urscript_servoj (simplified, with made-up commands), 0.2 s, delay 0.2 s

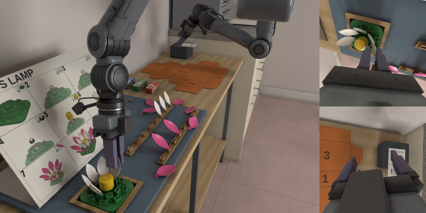R joints -5 3 -1 123 29 -80 -51, 494 -309 133, 60 -11 -79, 27 -90 33, 94. L joints -23 113 -40 98 -36 3 -74, 201 698 80, -15 23 -96, 6 -97 -24, 18. Torso joints 436. Base. Camera -158 1121 512, 43 -78 -46, -88 -48 0
right: servoj([-0.0839, 0.0513, -0.0220, 2.1450, 0.5138, -1.3900, -0.8862])
right: rq_move(0)
left: servoj([-0.3930, 1.9807, -0.6951, 1.7175, -0.6332, 0.0460, -1.2920])
left: rq_move(207)
set_torso([0.436])
set_base([0.000, 0.000, 0.0000])

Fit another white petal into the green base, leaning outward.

left: servoj([-0.3840, 1.9918, -0.7026, 1.7264, -0.6326, 0.0504, -1.2874])
left: rq_move(192)
set_base([0.000, 0.000, 0.0002])
